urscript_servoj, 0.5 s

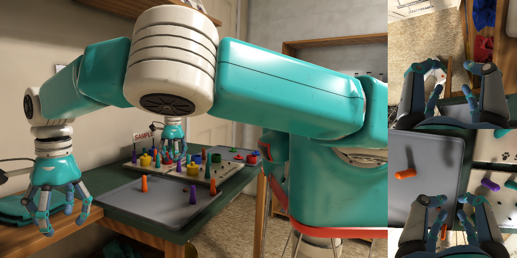R joints 85 64 -76 111 -85 85 41, 435 -232 101, -1 -1 -100, -91 -41 1, 31, tips 0 -22 123, 23 0 123, 0 23 123, -23 0 123. L joints 101 49 -100 71 -68 76 45, 575 244 112, 1 1 -100, 99 13 1, 60, tips 0 37 123, 37 0 123, 0 -37 123, -37 0 123. Torso joints 372. Base. Camera 289 676 363, 8 -98 -16, -100 -8 1
servoj([1.4821, 1.1085, -1.3190, 1.9454, -1.4800, 1.4882, 0.7180]) # right
rq_move(191) # right
set_thumb([0.000, -0.022, 0.123]) # right
set_index([0.023, 0.000, 0.123]) # right
set_middle([0.000, 0.023, 0.123]) # right
set_ring([-0.023, 0.000, 0.123]) # right
servoj([1.7646, 0.8510, -1.7438, 1.2390, -1.1949, 1.3296, 0.7890]) # left
rq_move(134) # left
set_thumb([0.000, 0.037, 0.123]) # left
set_index([0.037, 0.000, 0.123]) # left
set_middle([0.000, -0.037, 0.123]) # left
set_ring([-0.037, 0.000, 0.123]) # left
set_torso([0.372])
set_base([0.000, 0.000, 0.0000])

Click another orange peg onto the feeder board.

servoj([1.5332, 0.7898, -1.3335, 1.5419, -1.5040, 1.5040, 0.6180]) # right
set_index([0.022, 0.000, 0.123]) # right
servoj([1.7639, 0.8502, -1.7442, 1.2388, -1.1948, 1.3294, 0.7893]) # left
set_base([0.000, 0.000, 0.0001])
